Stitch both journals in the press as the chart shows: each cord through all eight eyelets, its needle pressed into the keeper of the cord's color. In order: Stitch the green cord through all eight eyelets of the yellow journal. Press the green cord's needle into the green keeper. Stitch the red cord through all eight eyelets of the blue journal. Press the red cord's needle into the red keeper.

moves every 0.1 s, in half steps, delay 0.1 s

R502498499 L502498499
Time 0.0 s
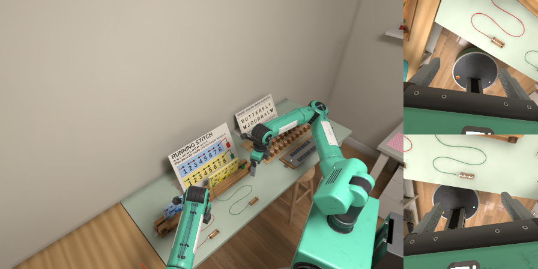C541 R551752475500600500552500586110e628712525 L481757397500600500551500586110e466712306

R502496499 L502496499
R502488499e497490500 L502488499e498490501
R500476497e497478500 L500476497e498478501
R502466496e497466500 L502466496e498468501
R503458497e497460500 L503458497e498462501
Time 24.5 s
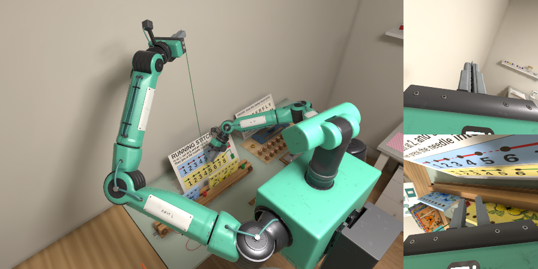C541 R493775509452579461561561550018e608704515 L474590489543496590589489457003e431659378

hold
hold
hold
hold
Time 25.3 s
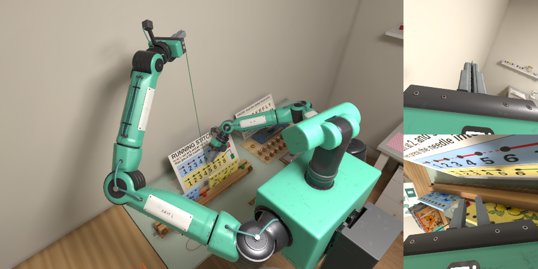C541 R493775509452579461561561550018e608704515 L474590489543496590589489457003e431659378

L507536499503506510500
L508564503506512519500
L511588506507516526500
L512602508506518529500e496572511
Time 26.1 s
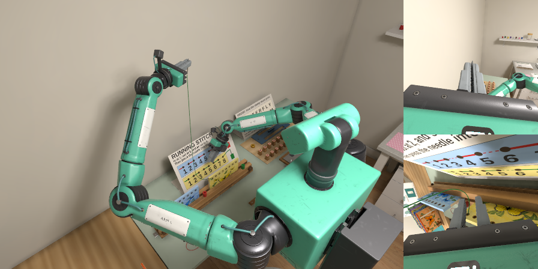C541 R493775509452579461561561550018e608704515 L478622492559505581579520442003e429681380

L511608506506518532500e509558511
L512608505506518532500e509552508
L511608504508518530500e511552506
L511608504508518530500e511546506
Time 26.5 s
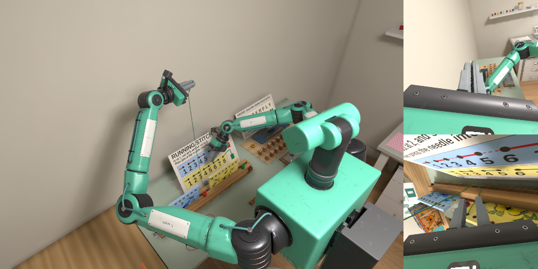C541 R493775509452579461561561550018e608704515 L480646493567516572562540433003e431694381

L511610504506518532500
L510608502505518530500
L508606501506518529500
L508606501508518530500e510534499
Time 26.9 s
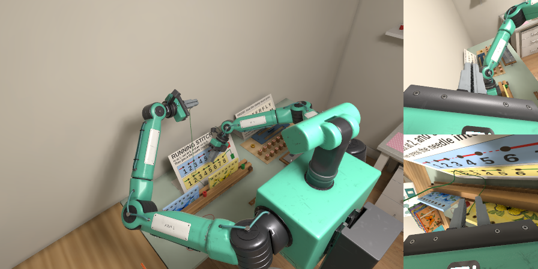C541 R493775509452579461561561550018e608704515 L482671494572529563541556428003e433704381

L510608499506518532500e508526501
L507608496506518532500e510530499
L507608496508518530500e511530501
L506610495508518530500
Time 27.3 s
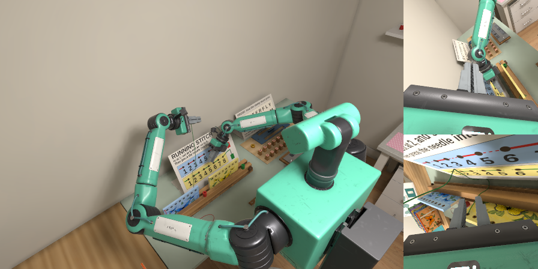C541 R493775509452579461561561550018e608704515 L484695495572542555516567428003e435711381

L506608495505518530500
L506610492505516530500
L506610492508516530500e509524498
L506608492508518530500e509522498
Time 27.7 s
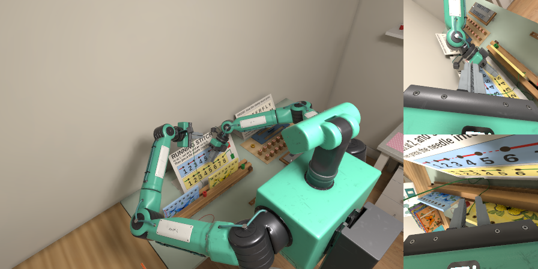C541 R493775509452579461561562550018e608704515 L485720494568555548491571431003e437718380

L505608490508518530500e510522499
L505606490506518529500
L504606489505516530500
L505608490506516532500
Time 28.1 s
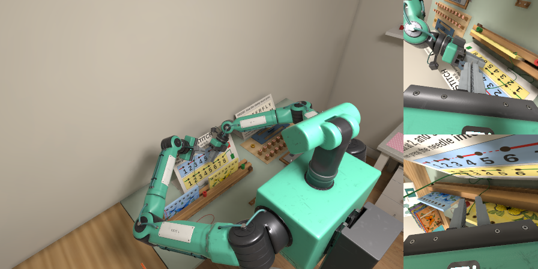C541 R493775509452579461561561550018e608704515 L486744492561567542465570438003e439723378

L506606492506516529500
R499500496 L513600497507514523500
R498504494 L521592503506510519500e523526514
R495510491 L532580512502506511500e527522525
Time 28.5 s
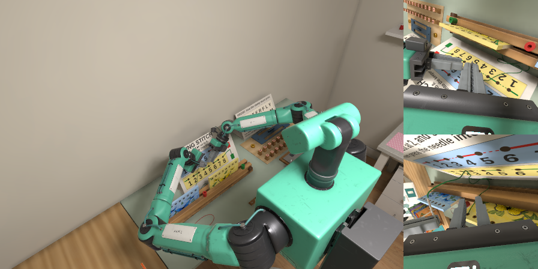C541 R493775509452579461561562550018e608704515 L488768491551577539444564447003e442730378

R492512491 L540568519
R493510492 L533550517501500502500
R496504493 L522532510
L514514504
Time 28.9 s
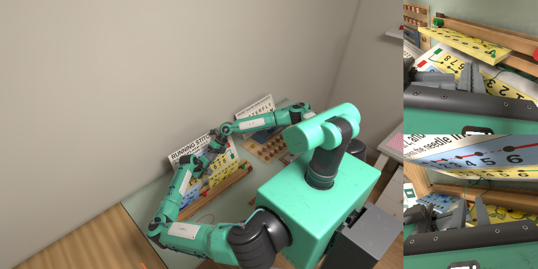C541 R492778507452579461561562550018e606706515 L495783495548579538439561450003e448735383

L504502499
R500498497
hold
hold
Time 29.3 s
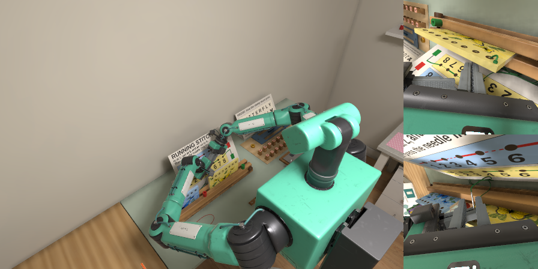C541 R491778507452579461561561550018e606706514 L497785496548579539439561450003e450736383

hold
hold
L497496497
hold
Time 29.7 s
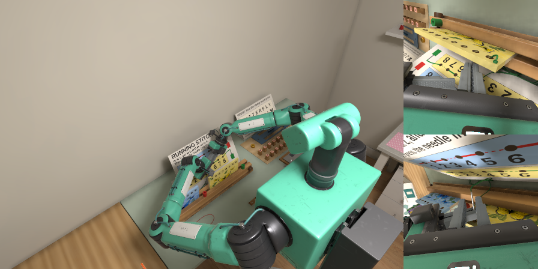C541 R491778507452579461561562550018e606706514 L497785496548579539439561450003e450736383

hold
hold
hold
hold
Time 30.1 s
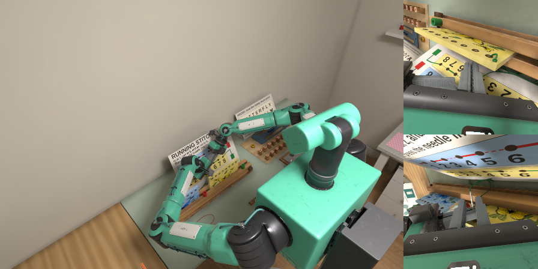C541 R491778507452579461561562550018e606706514 L496785496548579539439561450003e450736383

R496506493499500498500
R491516489497502497500
R488522486
R488522486499502498500
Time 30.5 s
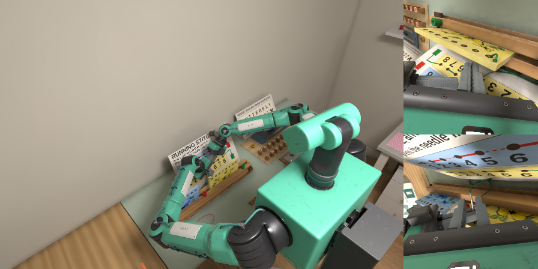C541 R490780506453579461562561549018e604707514 L496785495548579539439561450003e450736383

R492516488
R496508493
hold
hold
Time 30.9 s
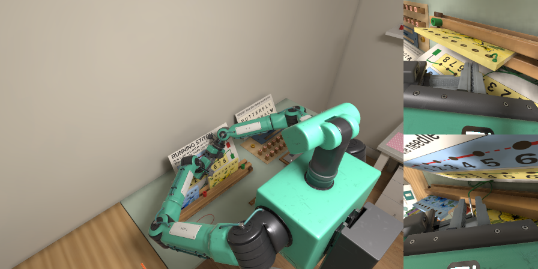C541 R488784504453579461563561548018e601710513 L496785496548579539439561450003e450736383

R500496497500500500482
hold
hold
hold
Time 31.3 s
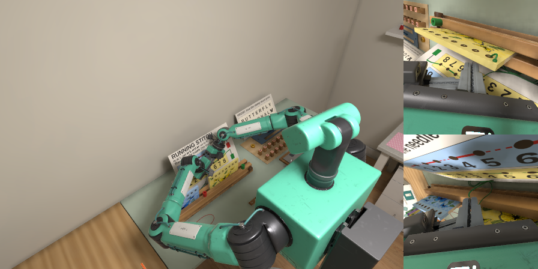C541 R488784504453579460563561548003e601710513 L496785496548579539439561450003e450736383

L502500499500500500515
hold
R502498499
hold
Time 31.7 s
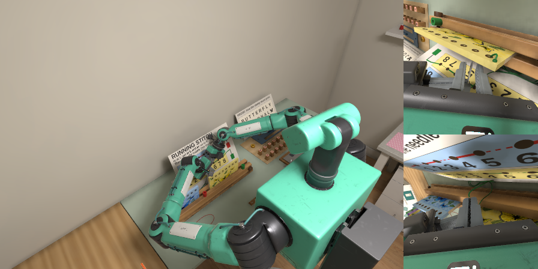C541 R488784504453579460563561548002e601710513 L496785496548579539439561450018e450736383

L500496497
R500498497
hold
hold
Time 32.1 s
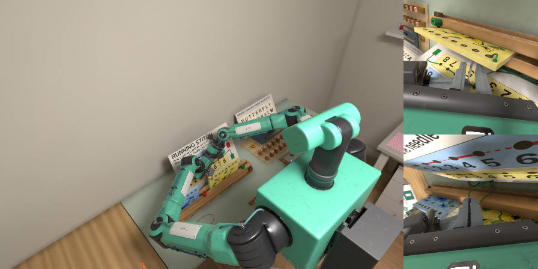C541 R488784504453579460563561548003e601710513 L496785496548579539439561450018e450736383

hold
R502498496 L495486491
R503498495 L486472483
R503496492503498500500 L475454471500502500500
R507496486504498502500 L478444459
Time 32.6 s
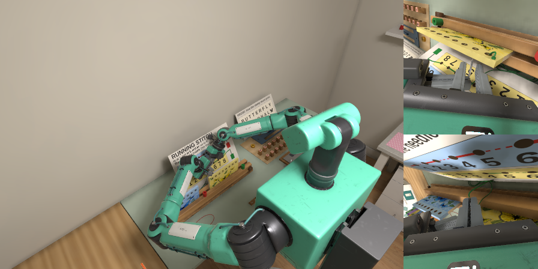C541 R488784504453579460563561548003e602710513 L495782494548579539439561449018e448735382

R514496480 L503456445
R522498473 L536484440
R526498469e517494504 L548518464
R528498468e517492504 L544540496
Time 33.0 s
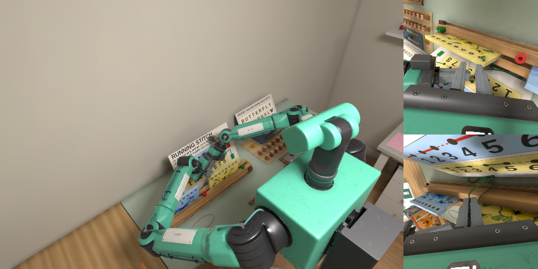C541 R491784500453579462562561550003e605709514 L495775483548579538439561450018e442733373

R523498475e515496503 L536546514
R517500480e508502501 L528540518
R511498485e506502500 L515524511
R506498489e500502500 L508512503
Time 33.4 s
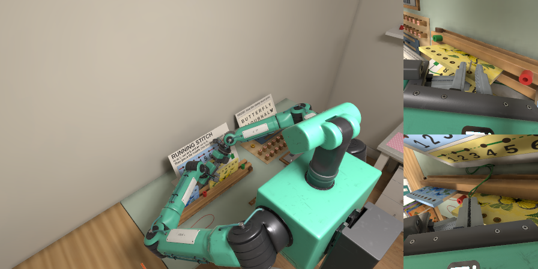C541 R496784495453579461562561550003e609707515 L503784485548579538439561450017e447737375

Re499504498
hold
hold
L500500497500500500483
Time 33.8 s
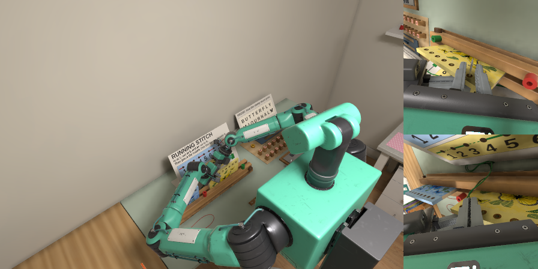C541 R496784494453579461562561549003e609707515 L504785486548579538439561450017e448738376

hold
L502498499
hold
hold
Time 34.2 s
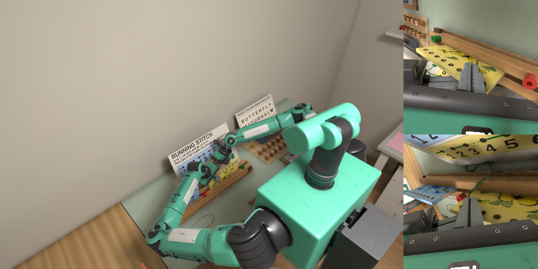C541 R496784494453579461562561550003e609707515 L504785486548579538439561450002e448738376

hold
hold
R500498497501500502515
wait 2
R502498499500500500500
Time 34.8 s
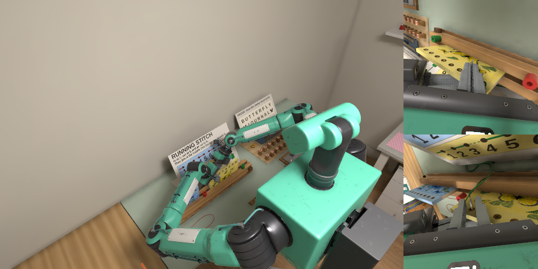C541 R496784494453579461562561550018e609707515 L504785486548579538439561450002e448738376

R502496499 L503498495
R505488503 L511498485
R512478508 L522498473
R523464514 L534494457499498498500
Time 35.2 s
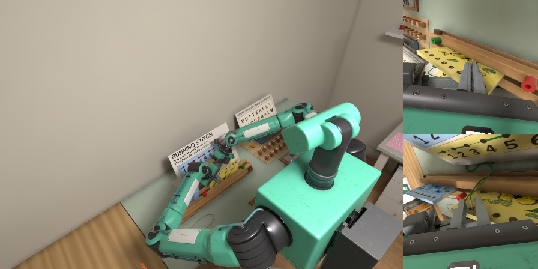C541 R497783494453579461562561550018e610707515 L506785484548579538439561450002e448739376

R528456518 L542484445499496496500
R526458512e524476506 L537454447498492486500e484498466
R524470506e520482504 L523422456496486474500
R523478499e518488503 L510406465494484468500
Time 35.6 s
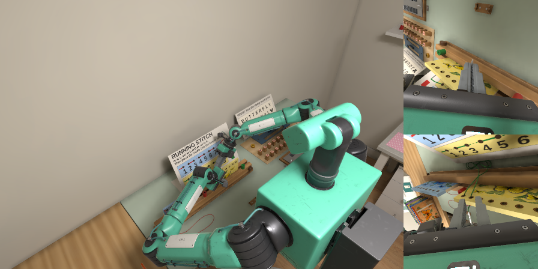C541 R503775498452579461561561550018e616702516 L513778473552576540446565446002e445740369

R522484495 L498402470495484467500
R521490490 L480400477495484470500
R521496487 L466396482496486471500
R518498484 L460398487496486471500
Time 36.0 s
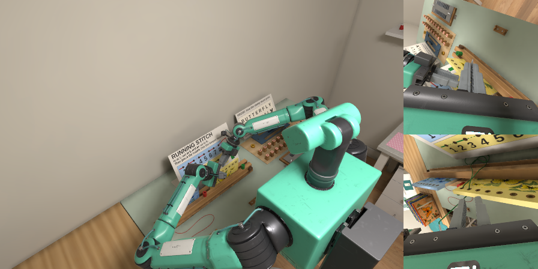C541 R507772497453579461562561550018e622699517 L511757468562564544470572438002e440736360

R518500484 L455400488495486473500
R518500484 L455400488496486474500
R520500483 L455400488496486474500
R520500483 L457400487496486474500e482472479
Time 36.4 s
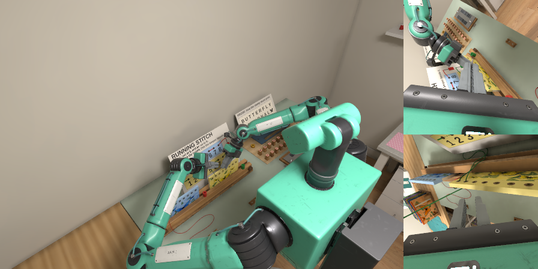C541 R511772493453579461562561550018e625699516 L501735466569553550492574433002e436731354

R520500483 L458398488496486474500e482472482
R520502483 L460400490496486474500e485476486
R521502482 L461398491498486473500e488476489
R523500483 L464396492498486473500
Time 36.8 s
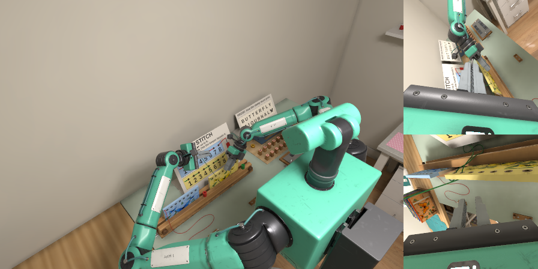C541 R515773490453579461562561550018e629699516 L491713464572540556514571431002e432725349

R521500482 L469392492496484471500
R521502482 L476392494495484473500
R520502483 L480392496496486474500e487468506
R514502488 L486388499498486473500e487464509
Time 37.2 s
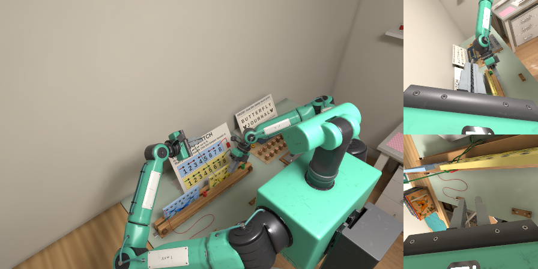C541 R520774487453579461562561550018e633698516 L484689463572527563536563431002e429719348

R508500491 L492388499496484471500e488464513
R505500493 L496390501496484471500e489460518
L503388503496484471500
R502500496 L510388505496484474500
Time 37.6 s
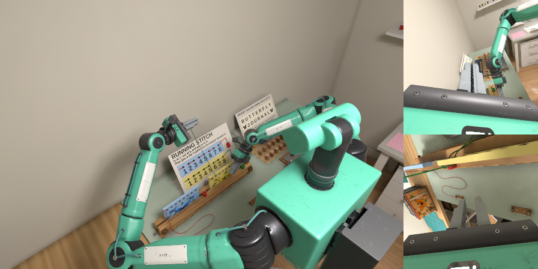C541 R521774485453579461562561550018e634698516 L482665464569515571557550435002e426710349

L515392505496486474500
R502500496 L522392507498486473500e491438526
R500500497 L526394509496484474500
R500500497 L529394509496484474500
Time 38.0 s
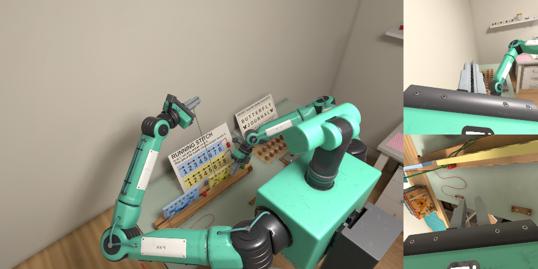C541 R521774485453579461562561550018e634698516 L486642466562504578572535441002e423698354

R500500497 L532394509496486474500
R500502497 L532396509496486474500
L532396509496486474500e505416524
R500500497 L531400508498486476500
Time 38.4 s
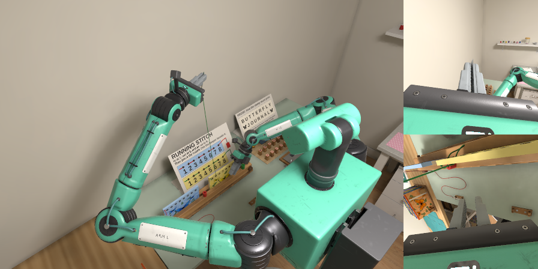C541 R521775485453579461562561550018e634699516 L492619469553496585584518449002e423680360

L528406508496486477500
R500500497 L521428506497490481500
L513454502498494489500
L504476499
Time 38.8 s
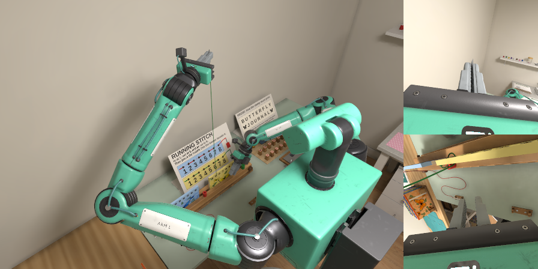C541 R521775484453579461561561550018e633699516 L498601471544491589590504456002e426664366

L502492496
L502498496502500499500
L502500496
hold
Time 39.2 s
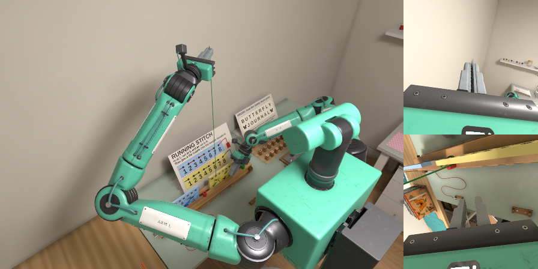C541 R521775484453579461562561550018e633699516 L497599471543490589590502456002e426662367

hold
hold
L503498495
L503500495
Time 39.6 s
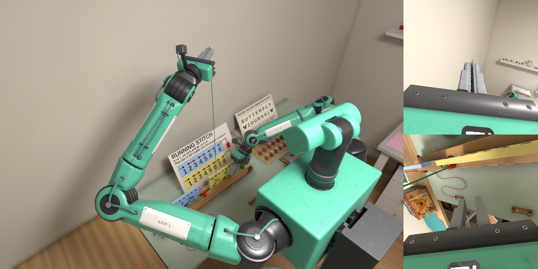C541 R521775484453579461562561550018e633699516 L498599471544490589590502456002e426662367

hold
hold
hold
hold
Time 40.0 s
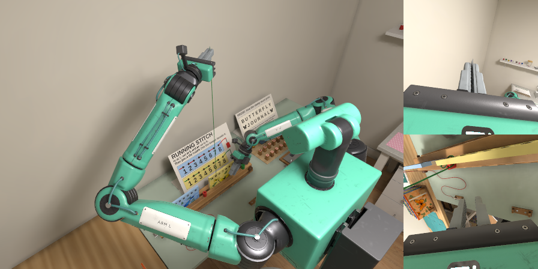C541 R521775484453579461562561550018e633699516 L498599471544490589590502456002e426662367

hold
hold
hold
hold
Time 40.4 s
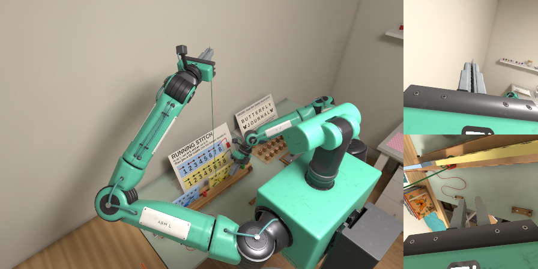C541 R521775484453579461562561550018e633699516 L498599471544490589590502456002e426663367

hold
hold
L503514497496498498500
L506536500490498495500
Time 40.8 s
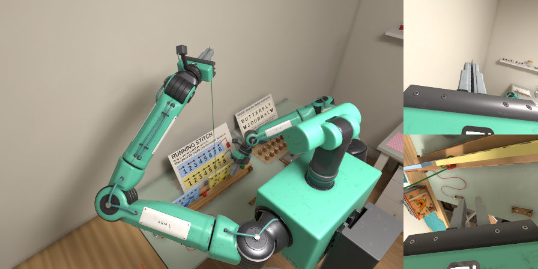C541 R521775484453579461562561550018e633699516 L498600471543490590590502457002e426663367

L507568502483496493500e495518491
L510594502475494490500e493522485
L511606504473494487500e492528488
L514610504471494488500
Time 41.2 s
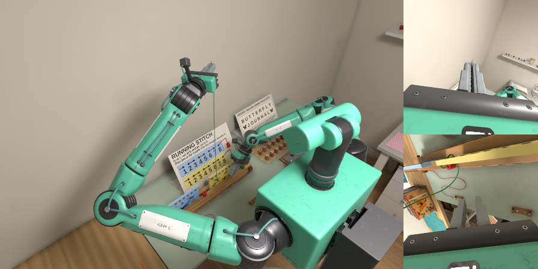C541 R521775484453579461562561550018e633699516 L499617472540501592591490461002e425666365

L514610504471494488500
L512612505470494486500
L511612504470494486500
L513612502470494486500e497532500
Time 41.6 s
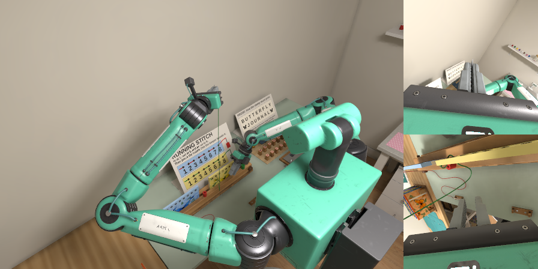C541 R521775484453579461562561550018e633699516 L502641473536517592591472469002e424673364

Re494494502 L513610502471494488500
L511610504471494488500
L510612502471494485500
L508614501471494485500
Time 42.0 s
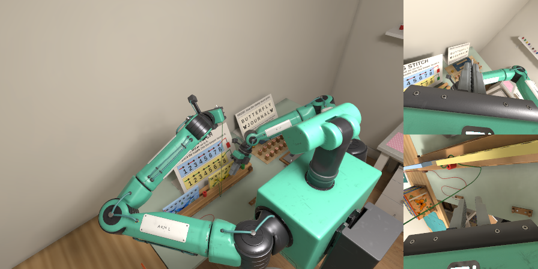C541 R521775484453579461562561550018e633698516 L504666474535534588589458481002e424680365

L507610502471494488500
L508612503471494488500
L507610502471494488500e505540506
L504608502471494488500e507536508
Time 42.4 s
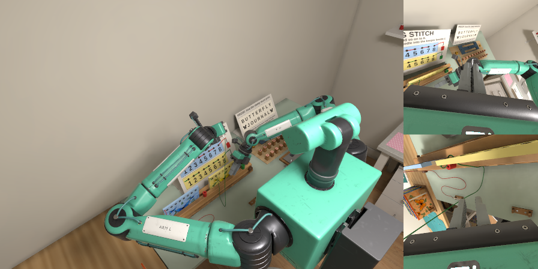C541 R521775484453579461562561550018e633698516 L506692475535549580584446496002e425691367

L501610502473494487500e508540506
L501610502473494487500e508546503
L500608503473494487500e511542506
L500608503473494487500e512540508
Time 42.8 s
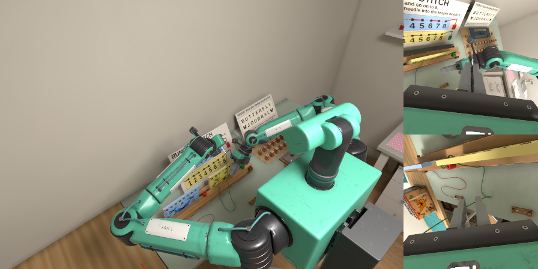C541 R521775485453579461562561550018e633698516 L506716476537561570578439512002e427700368

L498610501471494488500
L496608501471494488500
L496606501473494487500
L496606501473494487500
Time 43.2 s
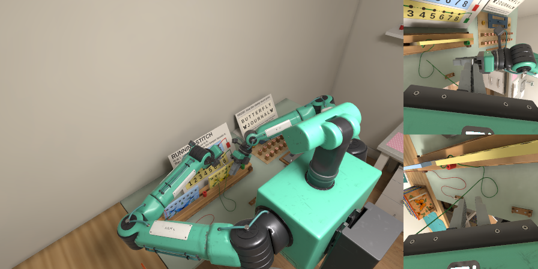C541 R521775485453579461562561550018e633698516 L505741477541571557571436529002e430709370

L494606502473494487500e519536516
L497608505474494488500e521534521
R499500496 L503600510478496490500
R498504494 L513592515482496492500
